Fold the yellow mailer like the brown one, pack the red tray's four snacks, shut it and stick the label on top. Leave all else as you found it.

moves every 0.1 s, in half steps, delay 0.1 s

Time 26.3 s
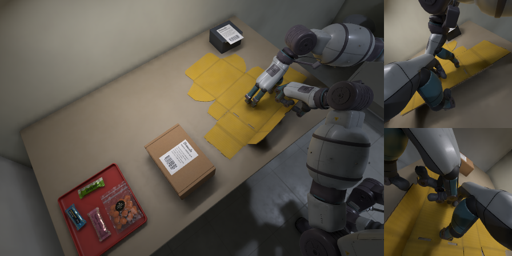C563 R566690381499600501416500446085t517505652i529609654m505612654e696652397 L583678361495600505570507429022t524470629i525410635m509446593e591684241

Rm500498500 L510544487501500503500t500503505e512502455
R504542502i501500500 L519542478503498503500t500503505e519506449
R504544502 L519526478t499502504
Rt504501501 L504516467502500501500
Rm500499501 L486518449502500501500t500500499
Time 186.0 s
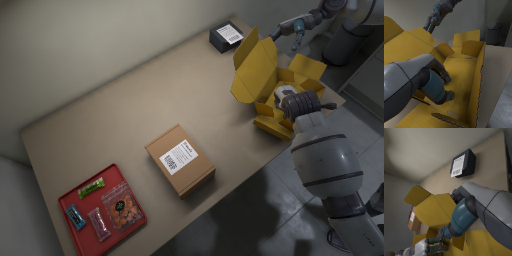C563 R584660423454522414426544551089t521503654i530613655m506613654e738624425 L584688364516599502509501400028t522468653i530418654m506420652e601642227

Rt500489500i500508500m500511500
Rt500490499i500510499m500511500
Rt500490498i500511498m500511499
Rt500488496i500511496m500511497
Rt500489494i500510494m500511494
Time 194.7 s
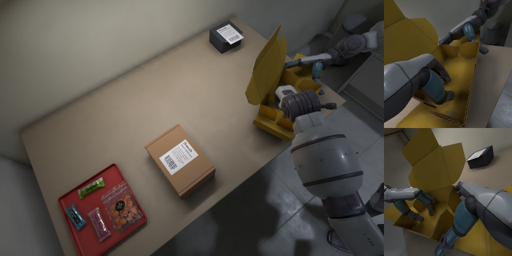C563 R604687393457550425413501550119t520466639i530656633m506648642e759630421 L584688364516599502509500400029t523468653i530418654m506420652e601642227

Rt501503502i500498501
Rt501504503i500498502m500497501
Rt501504503i500497502
Rt501505502m500496501
Rt500504502i500497501
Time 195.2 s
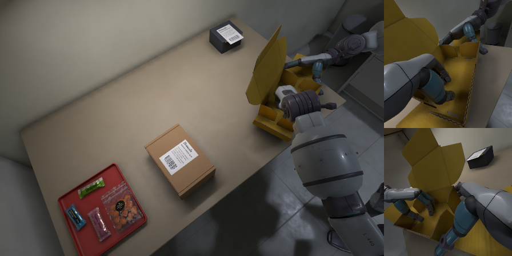C563 R604687393457550425413501550119t521468641i530655634m506648643e759630421 L584688364516599502509500400029t523468653i530418654m506420652e601642227

R500504500t500505503i500497502m500496502
Rm500495502
Rt500504502
Rt500505502i500498502m500493503
Rt500505502i500497502m500492503
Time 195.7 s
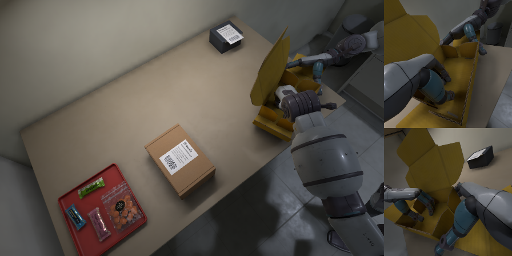C563 R604686393457550425413501550119t521473644i529651636m506647643e759630421 L584688364516599502509500400029t523468653i530418654m506420652e601642227

Ri500496503
Rt499504502i500496502m500492503
Rt499504502i500497502m500492503
Rt499505502i500497502m500491504 L502516496502500496500t499500500i500499500m499496502
R497506501498498499500m500490504 L502476495508500497500t499512502i500487502m499485504
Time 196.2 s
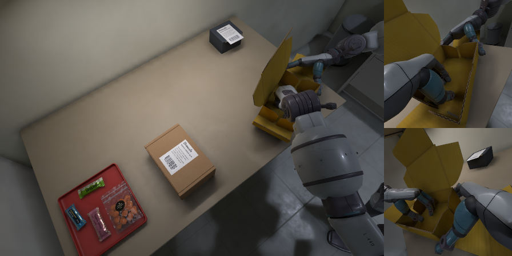C563 R604686393457550425414501550119t520475645i529647639m506645645e759630422 L584688364516599502509500400028t522468653i530418654m506420652e601642227

Ri500497502 L504434495512500499500t499526501i500472501m500472503
Rt499507502i500497502 L504398495509500500500t500532500i500467500m500468501
Rt498508503 L505394489503504497500t500524499m500477499e475458488
Rt499508503m499491503 L496406476502516490500m500488499
Rt499508503i500497502 L484416462503528484500t500504499
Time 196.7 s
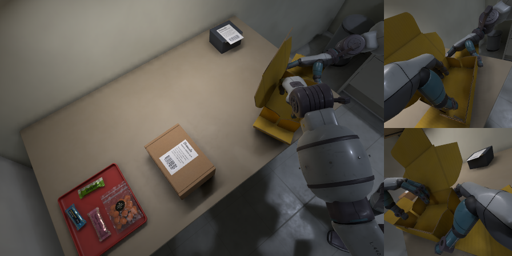C563 R604687393457550425413501550119t520475644i529645641m507643646e759631421 L585668362517598508507506400097t521501654i530383655m506384655e597635222

L478426452505538478500
Rt499509503m499491503 L470434445508542482500
L460454438513540491500
L450472431518536504500
Ri500496502m499491503 L440492424526532514500
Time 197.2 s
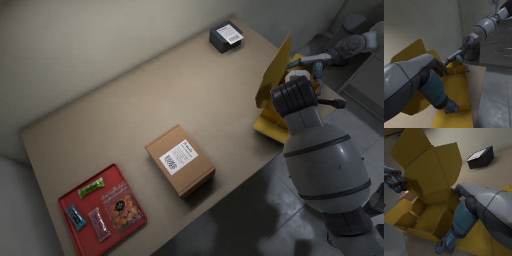C563 R604687393457550425413501550119t520475644i530644642m507643647e759631421 L579651348530595507476515404100t521502653i530382655m506382655e594631219

L436504424530528520500
L438510430528526521500e506508452
L449506444523522517500e503502464
L466504463515514511500
R500504500 L482506481506508505500
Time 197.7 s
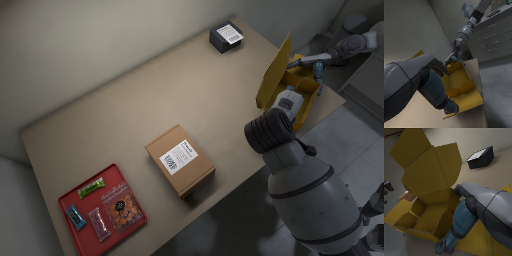C563 R604687393457550425413501550119t520475644i530644642m507642648e759631421 L563650332518595525451531418100t521502653i530382655m506382655e596633208

hold
L498502499500500500500
hold
hold
L497546483506496496500
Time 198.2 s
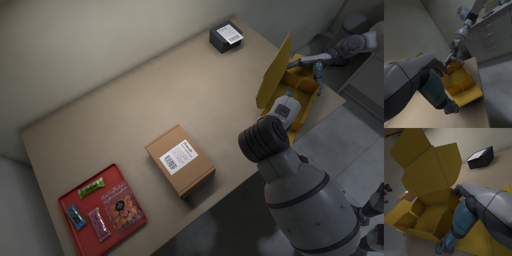C563 R604687393457550425413501550119t520475644i530644642m507642648e759631421 L562651330517595526449531420100t521502653i530382655m506382655e596633207

L497590472515494491500
Rt501509504 L507612485525494485500
L513594515532496484500e552576502
L520574529535498490500e551568512
Rt500511504i500496502m498491502 L519552526536500499500
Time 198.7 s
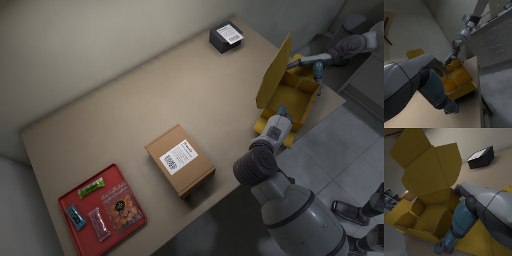C563 R603687393457550425413501550119t521474644i530643643m507642648e759631421 L563669329524588542455548425100t521502653i530382655m506382655e605647204

L516536518537502506500
L511530518536502508500
L505516537528502506500
L502502558521502503500
L498480556513502500500
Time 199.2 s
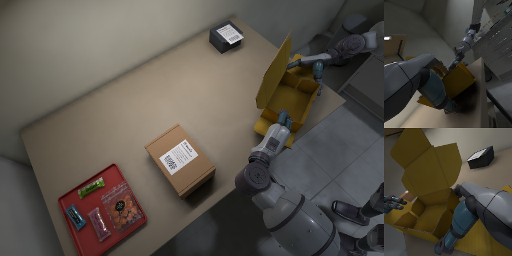C563 R604687393457550425413501550119t521474644i530643643m507642648e759631421 L567677339523570568453569445100t521502653i530382655m506382655e616661213

L499466541511502496500
L500450524517504492500e496496524
L504452515524506487500
L509462513530506483500
L512474517533506480500
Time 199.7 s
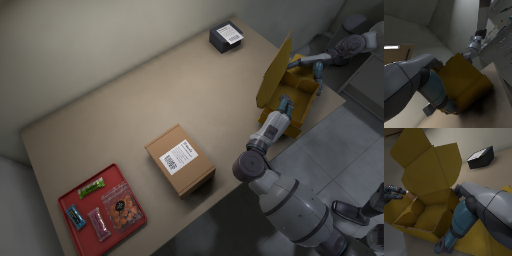C563 R604687393457550425413500550119t521475645i530643643m507641648e759631421 L567668347529559576455578457101t522503653i530382655m506382655e616660220

L513484519531508481500
Ri501496502m498492502 L510486518527508484500
L507492514520504489500t500498501
L505498509511502494500
Lt499497501
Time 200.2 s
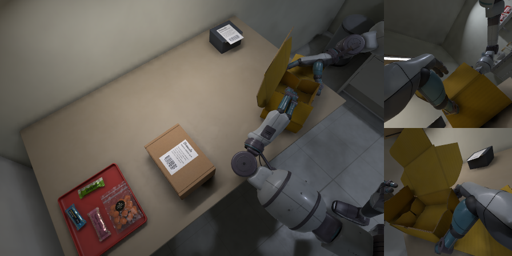C563 R604687393457550425413501550119t521475645i530643643m507641648e759631421 L571662351541533585466592480102t522504653i530382655m506382655e621664232

hold
Lt499496501
hold
Lt500498500i500501500m500502500
Lt500496500i500504500m500505500
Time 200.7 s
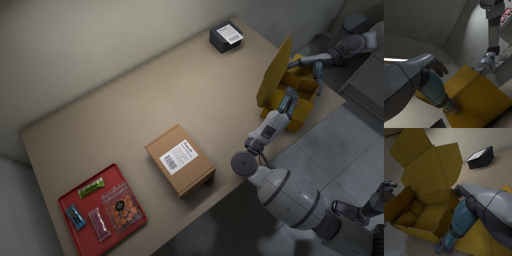C563 R604687393457550425413501550119t521475645i530643643m507641648e759631421 L571661352541532585467592482101t521503654i530382655m506382655e621665233

L500504500t500493500i500508500m500508500
L498506499t500489500i500510500m500510500
L498506499t500489500i500510500m500511500
L498506499t500489500i500510500m500511500
L498506499502500501500t500489500i500511500m500511500
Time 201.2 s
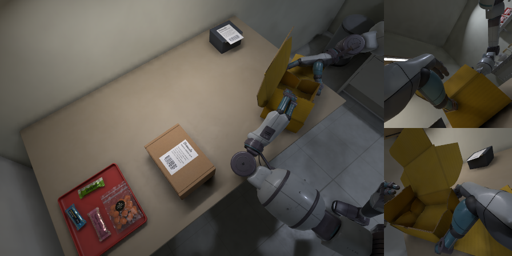C563 R604687393457550425413501550119t521475645i530643643m507641648e759631421 L571662351541532585467592482082t521495653i530393655m506393655e621664233

L498506499t500489500i500511500m500511500
L497506501t500490500i500510500m500505500
L497506501t500490500i500505500m500505500
L500506500t500490500i500503500m500503500
L500506500t501494499i500506499m500504499
